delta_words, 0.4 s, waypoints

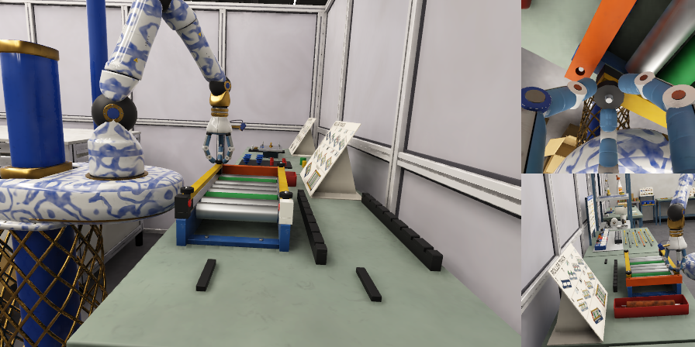R -141 167 1095, 0 100 0, -2 0 -100, 27, tips 0 -21 146, 21 8 146, -18 11 146. Base. Camera 286, 1 19 98, 100 -4 0

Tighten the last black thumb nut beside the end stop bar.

R right 1 up 23 ccw 1 open 31t500482500i514511500m483509500 B500500500
